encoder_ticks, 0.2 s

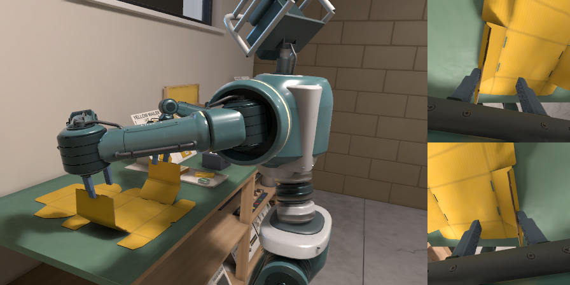R joints 61 37 -57 93 76 -94 49, 497 -156 149, 1 23 -97, -2 -97 -23, 63. L joints 79 42 -83 91 92 -80 47, 500 159 150, -2 -24 -97, 0 -97 24, 62. Torso joints 448. Base. Camera -160 870 526, 38 -89 -24, -91 -40 5
2737,2469,1398,3106,2911,977,2602,63,2942,2523,1104,3080,3090,1142,2588,62,448,0,0,2048

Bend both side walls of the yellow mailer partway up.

2759,2401,1387,3092,2898,968,2654,63,2959,2461,1100,3073,3089,1144,2643,62,449,0,0,2048
